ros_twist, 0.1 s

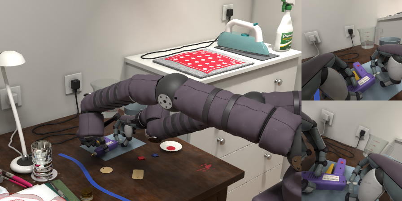R 848 125 6, 31 22 -92, 94 -20 27, 0, tips 15 34 121, 18 49 122, 7 38 65, -9 37 57, -23 35 52. L 834 207 32, 14 -51 -85, -98 6 -20, 14, tips 15 -16 142, 19 -39 130, 2 -51 138, -8 -23 76, -22 -25 70. Camera -341 1025 765, 70 -62 -36, -66 -75 3

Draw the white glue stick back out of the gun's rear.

right_twist: {linear: {x: 0.007, y: -0.012, z: 0.003}, angular: {x: 0.09, y: 0.01, z: -0.61}}
right_gripper: {position: 0.000}
right_thumb: {thumb_x: 0.000, thumb_y: 0.000, thumb_z: 0.000}
right_index: {index_x: 0.000, index_y: 0.000, index_z: 0.000}
right_middle: {middle_x: 0.000, middle_y: 0.000, middle_z: 0.000}
right_ring: {ring_x: 0.000, ring_y: 0.000, ring_z: 0.000}
right_little: {little_x: 0.000, little_y: 0.000, little_z: 0.000}
left_twist: {linear: {x: 0.000, y: 0.001, z: 0.000}, angular: {x: 0.00, y: 0.00, z: 0.00}}
left_gripper: {position: 0.000}
left_thumb: {thumb_x: 0.000, thumb_y: 0.000, thumb_z: 0.000}
left_index: {index_x: 0.000, index_y: 0.000, index_z: 0.000}
left_middle: {middle_x: 0.000, middle_y: 0.000, middle_z: 0.000}
left_ring: {ring_x: 0.000, ring_y: 0.000, ring_z: 0.000}
left_little: {little_x: 0.000, little_y: 0.000, little_z: 0.000}
